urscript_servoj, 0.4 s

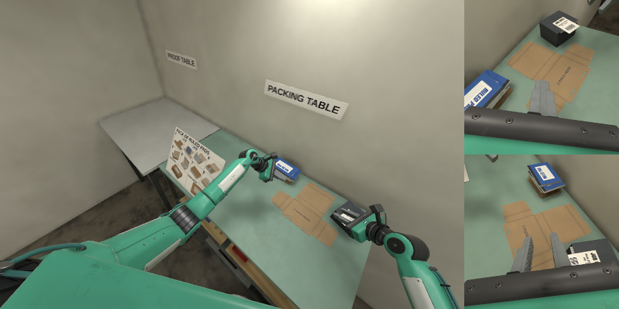R joints -12 32 7 115 55 -53 139, 532 -348 1094, 70 39 -59, 60 -78 20, 28. L joints 38 -2 -32 64 -115 68 -79, 668 -120 1094, 6 -82 -57, -97 9 -23, 0. Torso joints 931. Base. Camera 136 15 1726, 71 15 -69, 20 -98 0
servoj([-0.2095, 0.5563, 0.1223, 2.0010, 0.9611, -0.9217, 2.4246]) # right
rq_move(190) # right
servoj([0.6550, -0.0316, -0.5511, 1.1227, -2.0113, 1.1877, -1.3803]) # left
rq_move(255) # left
set_torso([0.931])
set_base([0.000, 0.000, 0.0000])

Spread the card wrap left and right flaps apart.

servoj([-0.2621, 0.5720, 0.1725, 1.9920, 0.9792, -0.8681, 2.3703]) # right
servoj([0.7273, -0.0804, -0.5481, 0.9749, -1.9933, 1.1738, -1.4677]) # left
set_base([0.000, 0.000, -0.0002])
